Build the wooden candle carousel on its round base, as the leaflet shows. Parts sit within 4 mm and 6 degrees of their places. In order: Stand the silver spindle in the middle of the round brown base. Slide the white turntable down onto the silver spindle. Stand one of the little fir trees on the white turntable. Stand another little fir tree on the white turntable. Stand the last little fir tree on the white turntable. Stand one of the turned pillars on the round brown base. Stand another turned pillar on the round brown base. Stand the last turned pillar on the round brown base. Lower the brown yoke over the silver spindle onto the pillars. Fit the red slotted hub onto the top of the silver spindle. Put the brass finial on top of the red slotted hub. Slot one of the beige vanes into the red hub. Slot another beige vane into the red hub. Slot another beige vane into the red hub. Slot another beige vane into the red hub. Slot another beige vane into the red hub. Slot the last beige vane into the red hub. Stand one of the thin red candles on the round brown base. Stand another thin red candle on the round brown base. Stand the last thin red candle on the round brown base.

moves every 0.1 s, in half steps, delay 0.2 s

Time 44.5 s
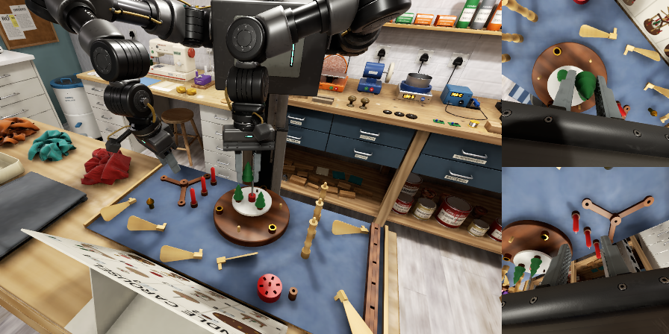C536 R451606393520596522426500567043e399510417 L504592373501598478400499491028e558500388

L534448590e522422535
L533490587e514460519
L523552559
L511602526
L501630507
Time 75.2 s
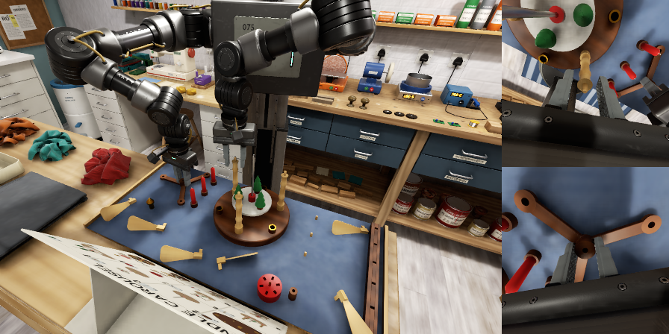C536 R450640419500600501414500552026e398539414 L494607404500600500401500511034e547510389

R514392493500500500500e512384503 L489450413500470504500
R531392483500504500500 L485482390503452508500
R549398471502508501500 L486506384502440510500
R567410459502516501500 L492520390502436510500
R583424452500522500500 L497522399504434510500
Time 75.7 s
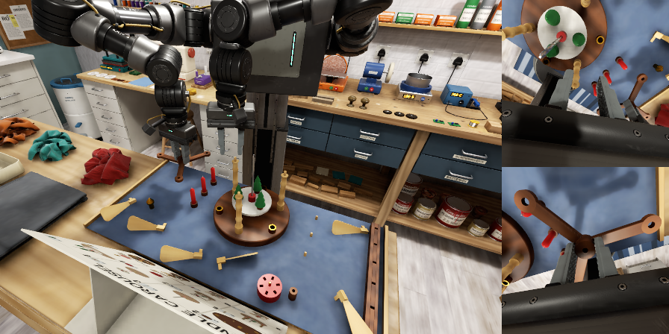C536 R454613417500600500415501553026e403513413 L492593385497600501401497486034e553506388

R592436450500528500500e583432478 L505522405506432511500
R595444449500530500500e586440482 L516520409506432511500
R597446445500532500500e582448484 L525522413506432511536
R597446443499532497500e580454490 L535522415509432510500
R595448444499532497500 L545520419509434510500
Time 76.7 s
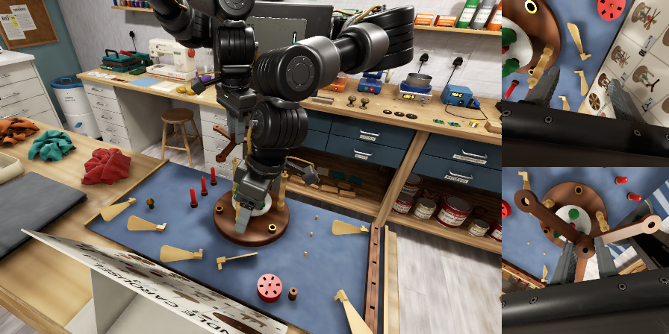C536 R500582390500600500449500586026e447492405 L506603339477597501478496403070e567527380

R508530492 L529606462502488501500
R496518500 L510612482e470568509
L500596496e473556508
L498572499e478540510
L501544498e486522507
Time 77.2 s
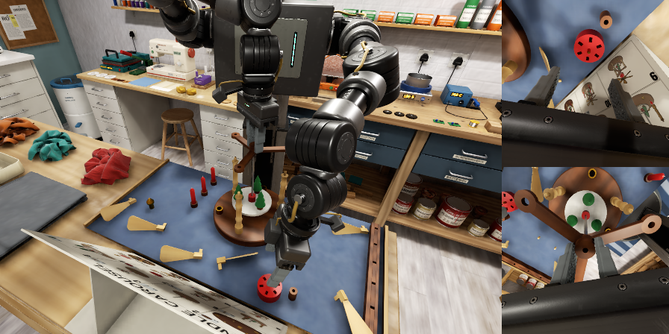C536 R507586386500600500452500588026e452495403 L516627328474597501498501400070e561545381

L500520500e495506502
hold
hold
hold
hold
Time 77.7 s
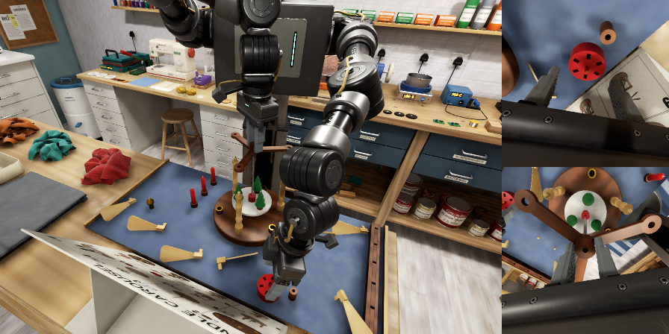C536 R507586386500600500452500588026e452495403 L516635328474597501498500400070e559549382

R500506500
R498510499501500498500
R498514499
R498514499e501496503
R500514500
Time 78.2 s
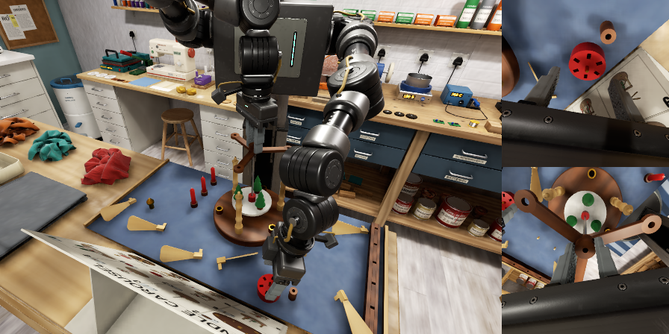C536 R507587386501600500452500588026e451497402 L516635328474597501498500400070e559549382

R500512500
R502512501
R500512500
hold
R499504502
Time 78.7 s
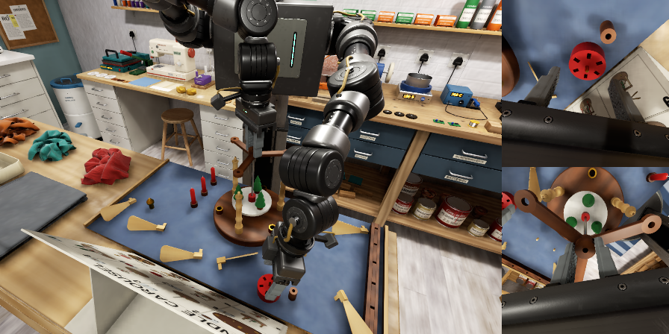C536 R507590386501600500452501588026e451498402 L516634328474597501498500400070e559549382

hold
hold
hold
hold
R500524500
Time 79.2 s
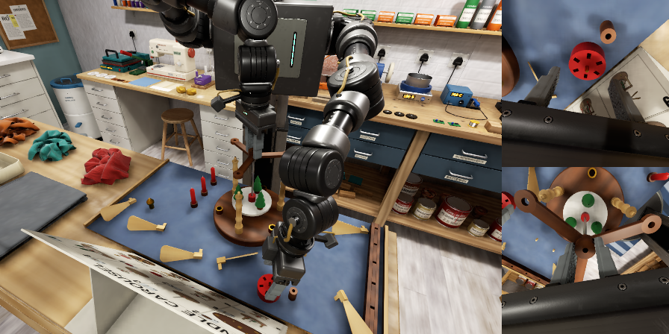C536 R507590386501600500452501588026e451498402 L516634328474597501498500400070e559549382

R500548500
R500558500
R500552500
R500532500
R500512500
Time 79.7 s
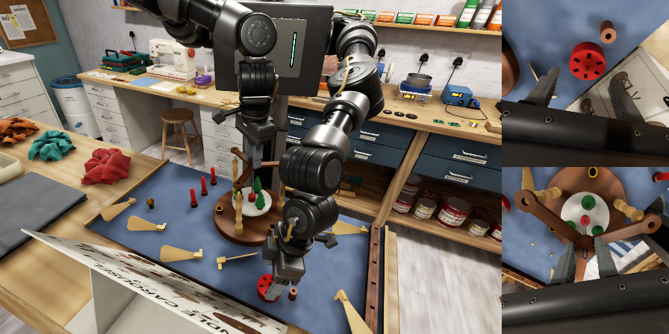C536 R507600386501600500452500588026e452505399 L516635328474597501498500400070e559549382

hold
hold
hold
hold
R500504500
R500508500501500503500
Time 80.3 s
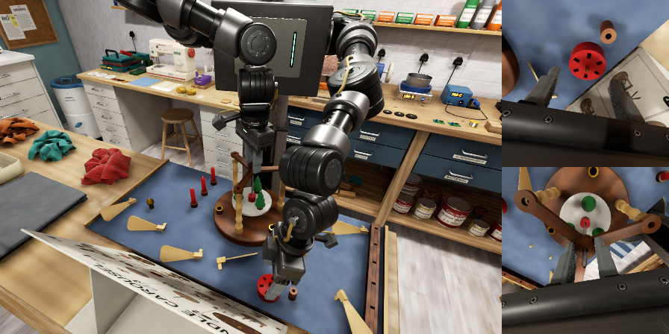C536 R507601386501600500452501588026e452506399 L516635328474597501498500400070e559549382

R500510500
R500510500
R500512500
R500512500
R500512500
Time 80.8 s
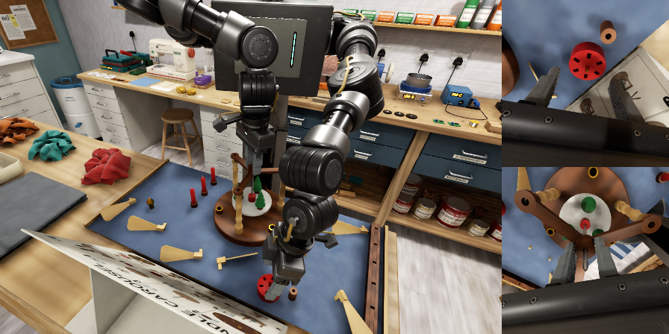C536 R507603386500600501452499588026e453508398 L516635328474597501498500400070e559549382

R502512501
R501512503
R499510502
R500508500
R500506500
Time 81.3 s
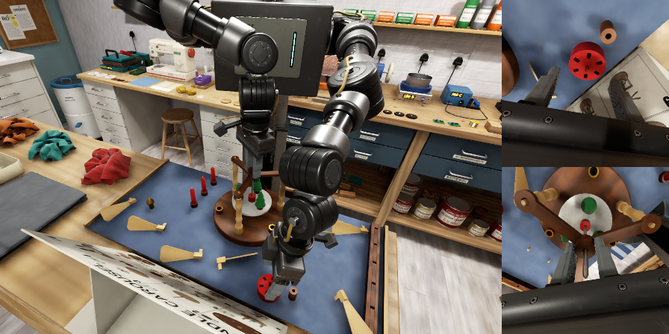C536 R507606386500600500452500588026e454510397 L516635328474597501498500400070e559549382

hold
R500502500
hold
hold
hold
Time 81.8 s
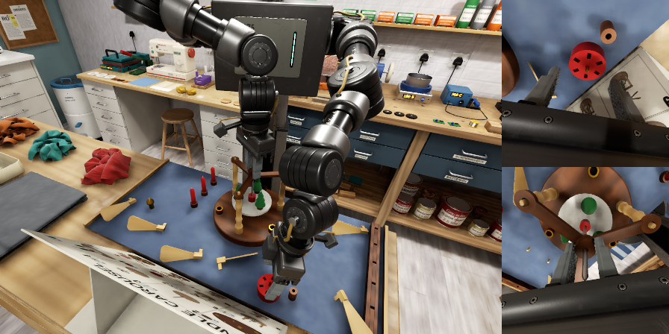C536 R507606386500600500452500588026e454510397 L516635328474597501498500400070e559549382

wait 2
L498522499
L498542499
L498552499
L499546497
L500530500
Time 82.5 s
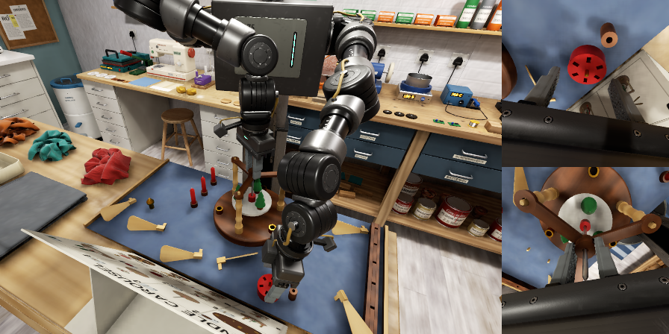C536 R507606386500600500452500588026e454510397 L516640328474597501498500400070e555554384

hold
hold
L499502497500500500474
hold
hold
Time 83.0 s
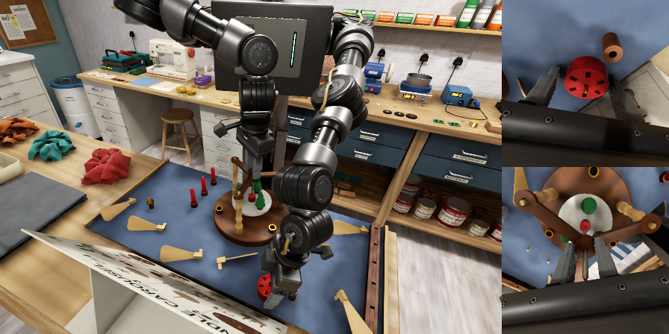C536 R507606386500600500452500588026e454510397 L516644328474597501498500400070e554557386

hold
hold
hold
hold
hold
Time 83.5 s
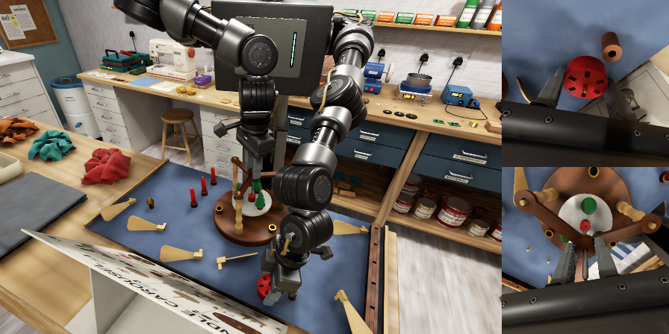C536 R507606386500600500452500588026e454510397 L516644328474597501498500400054e553557386

R500502500500498500515
hold
R500502500500500500500
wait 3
R499492502 L500492500
R499474502 L500474500
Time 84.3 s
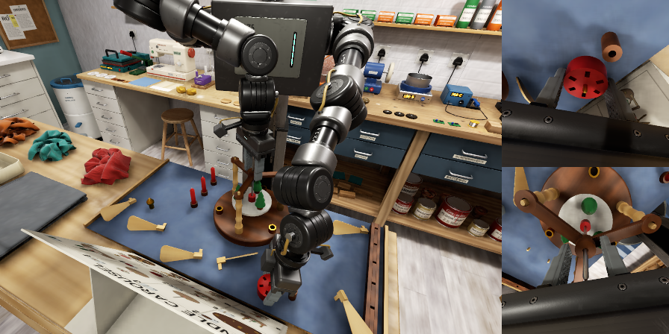C536 R507606386500600500451500587041e454510397 L516644328474597501498500400054e553557386

R494458498 L500448504500498500500
R483450495 L498422516
R458464487500504500500 L495404533500504500500
R426494476500510500500 L491398553500512500500
R399526467500518500500 L489404573503518499500e573424485
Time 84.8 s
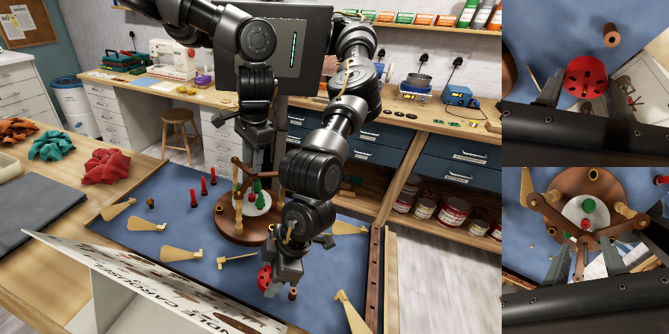C536 R505597385500600500452500588041e449503400 L515632330474597500498500400054e566545380

R392546464500524500500 L484414586503522499500e558432490
R392552468500528500500 L485420593503526499500e546436498
R393554477500530500500e420528514 L486422596503530499500e532438500
R394554490500532500496e418528520 L489424599503532499500e522434505
R393552503497534501500e416526526 L485420598502532501500e513416510
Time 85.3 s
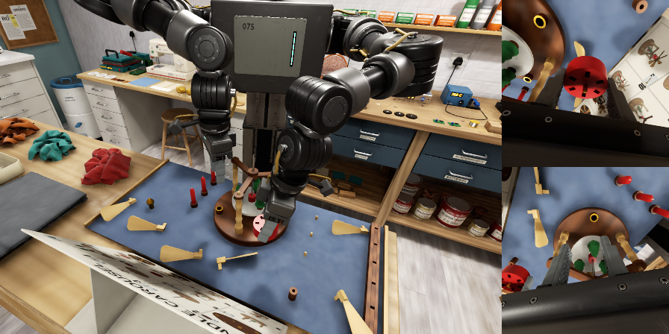C536 R479605377500600501469500595041e428511402 L512608349475597504480499402054e581529378

R394556521497534501500e413532533 L484424600503530499500e508420512
R395556534500534500500e412532539 L484424600503528499500e503428514
R399554545500534500500e414530544 L485434598504524500500
R406552550500532500500e419528549 L486452596504518500500
R412552550500528500500e421532554 L490482576e494464510
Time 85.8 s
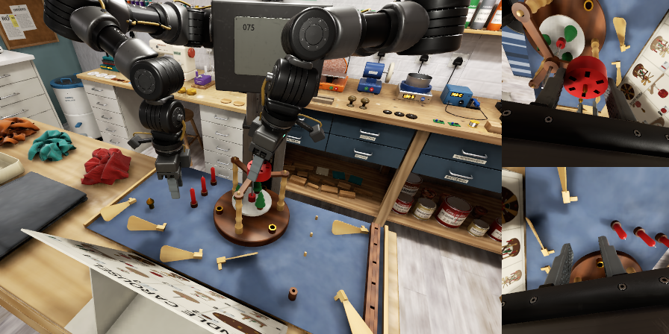C536 R451619381500600500499500600037e405520410 L508587374477597510455499411054e584512381

R420554547500522500500e424548557 L495516543503504499500e493480506
R435548536500516500500e441544549 L498528516e497496501
R456542523500512500500 L499520502
R481528509
R496512505499502502500
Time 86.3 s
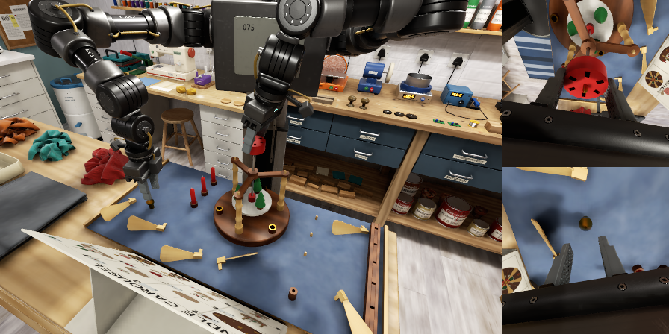C536 R431631392501600500520500598037e388531422 L506585387478597513450500414054e582509381

hold
L501502503
hold
hold
hold
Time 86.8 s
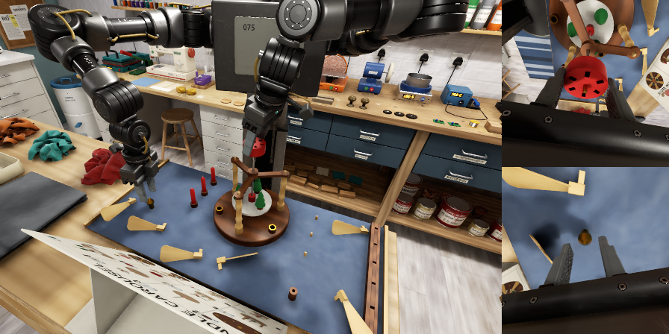C536 R430634393500600499522500598037e388532422 L506586387478597513450500414054e582509381

L500504500499500502500
R500502500 L500508500
L500512500
L500514500
L500514500
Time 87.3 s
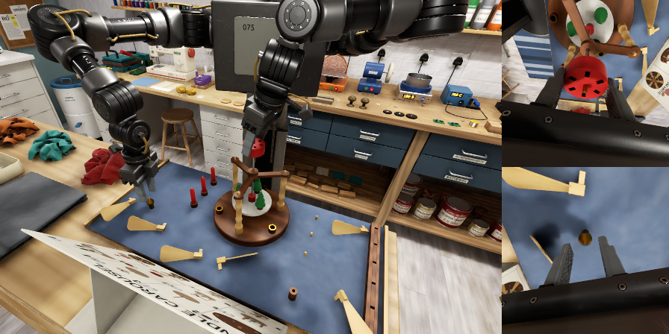C536 R429634393500600499522500598037e388532422 L506586387477596513450500414054e583510381

L500512500
L499512502
L499514502
L502514501
L500514500
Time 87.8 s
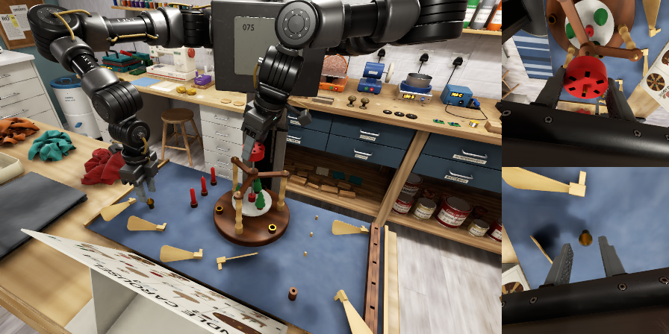C536 R429634393500600500522500598037e388532422 L506589387477596513450500414054e582512381

L500514500
L500514500
L502512501
L502512501
L500510500
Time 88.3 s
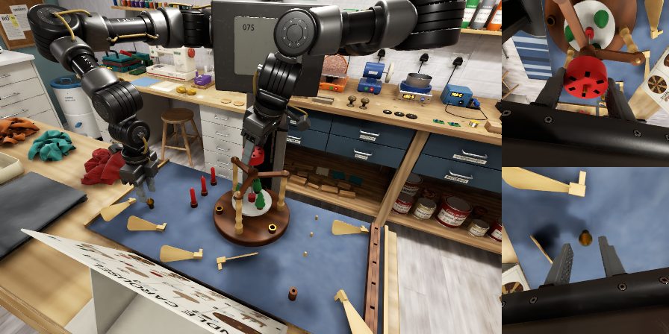C536 R429634393500600500522500598037e388532422 L506593387477596513450500414054e582515380

hold
L500506500
hold
L500502500
hold
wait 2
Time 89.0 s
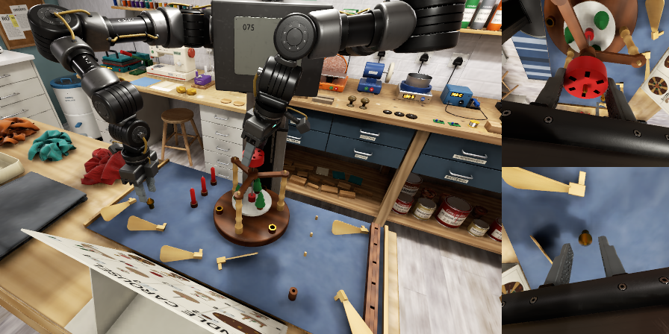C536 R429634393500600500522500598037e388532422 L506593387477596513450500414054e582515380

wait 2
R500504500
R501518498
R503534499
R503542499
R501538498500502500500
R502524501
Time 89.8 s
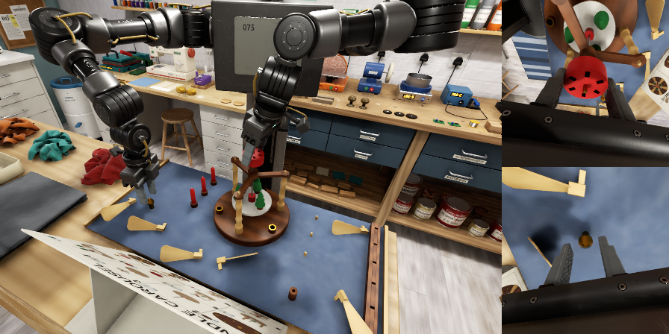C536 R430638393500600500522500598037e389536421 L506593387477597513450500414054e582515380

R502508501500500500500
hold
R500500500500500500472
hold
hold
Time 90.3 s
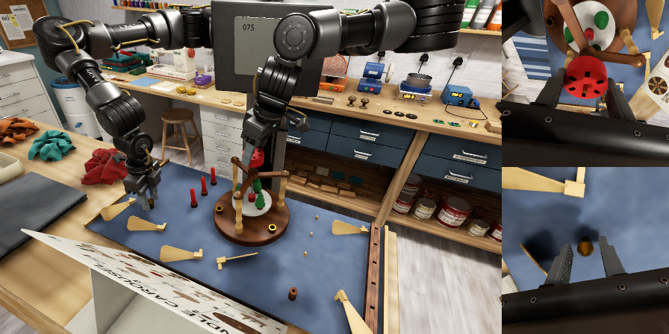C536 R430642393500600500523500597037e389538421 L506593387477597513450500414054e582515380

hold
hold
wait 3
L500502500500502500516
hold
hold
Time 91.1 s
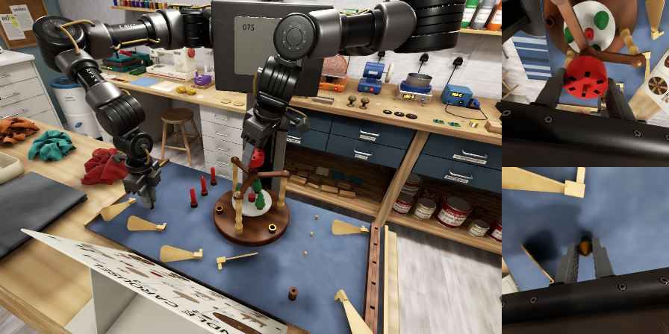C536 R430642393500600500523500597020e389538421 L506593387477596513449500414054e582515380

hold
hold
hold
R500492500 L502492501
R500474500 L502472501
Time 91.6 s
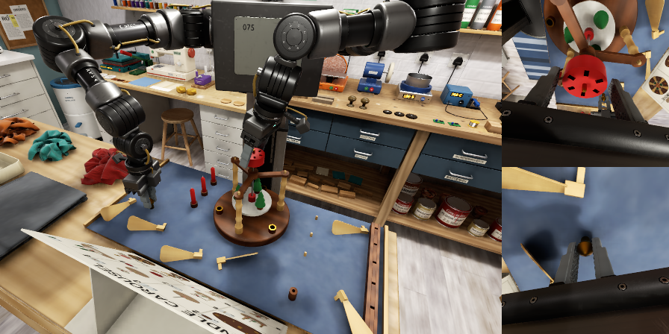C536 R430642393500600500523500597020e389538421 L506593387477597513449500414070e582515380

R506448500 L503454497
R520422500e502436501 L510442491
R540408497500496500500 L528460470502488501500
R563406494500488500500 L552498442504468500500
R584414492502480501500 L566534426509450499500
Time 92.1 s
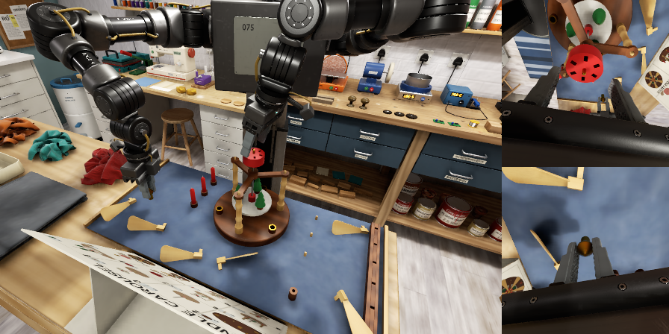C536 R433626393500600499522501598020e390527421 L508583384477596513451500413070e585508382

R598424489502476501500 L566548424511438500500
R604432489502472501500e577438456 L556550432511434500500
R603434491500468500500e582436460 L549546440511434500500
R603434493500466500500e584438466 L544542447513434501500
R603436493501464498500e585442473 L543540449513434501500
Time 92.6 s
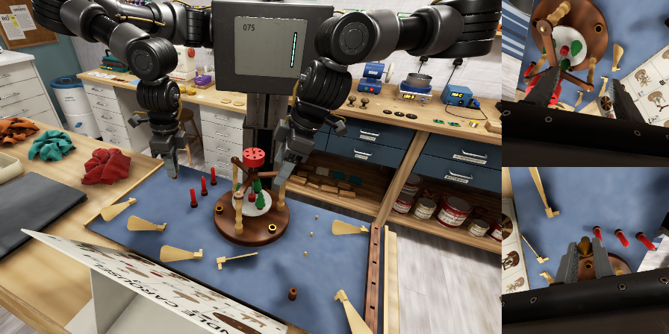C536 R458606390500600500499500600020e407512411 L523593366471595508502509400070e601519381

R603436491501464498500 L543542449514434502460
R604436489500466500500 L543542449516434504460
R603436491500466500500 L543540449516434504460e536530506
R605436492500468500500 L543540449517434505461e534524508
R601442492500472500500 L542538450517436505500e527528507
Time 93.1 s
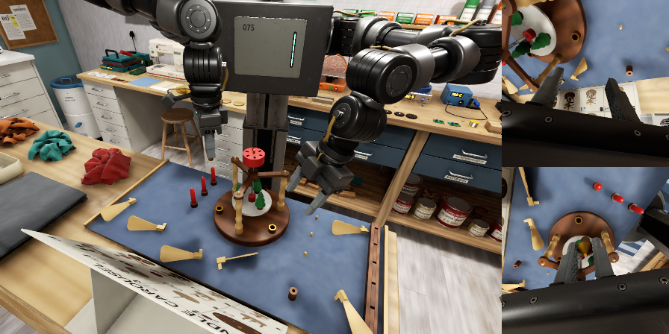C536 R485588388500600500468500595020e430499405 L535603353466594502558523422046e611530382

R596448492501476498500 L543540449517434505500e526534504
R577468493501482498500 L543540444518434508500e524534510
R547502496500490500500 L547546444520436508500e520534508
R520518498 L549548440520436508500
L550550436520436508500
